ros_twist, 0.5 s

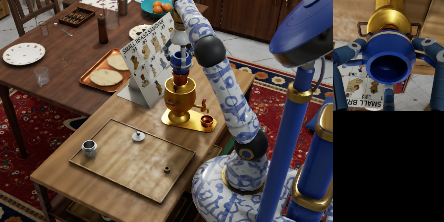R 454 -265 304, 0 -1 -100, 41 91 -1, 81, tips 0 -48 146, 43 25 147, -41 25 147. Base. Camera -138 959 1209, 36 -67 -65, -88 -48 0

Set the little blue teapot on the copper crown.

twist: {linear: {x: 0.000, y: -0.002, z: -0.021}, angular: {x: 0.00, y: 0.00, z: 0.00}}
gripper: {position: 0.066}
thumb: {thumb_x: 0.000, thumb_y: 0.000, thumb_z: 0.000}
index: {index_x: 0.000, index_y: 0.000, index_z: 0.000}
middle: {middle_x: 0.000, middle_y: 0.000, middle_z: 0.000}
cmd_vel: {linear: {x: 0.000, y: 0.000}, angular: {z: 0.000}}
